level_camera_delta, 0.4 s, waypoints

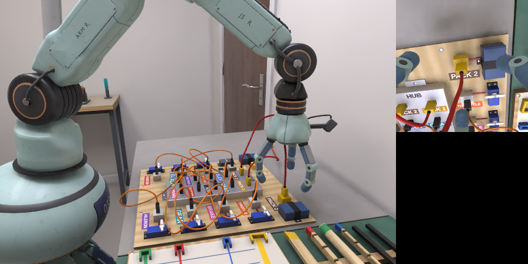R 191 289 538, 0 100 0, -48 0 -88, 95, tips 0 -61 147, 45 26 149, -46 27 149. Base. Camera 367, -1 31 95, 100 4 0

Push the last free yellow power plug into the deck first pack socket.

R500489500500500500512t500499500i509504498m493504498 B500500500
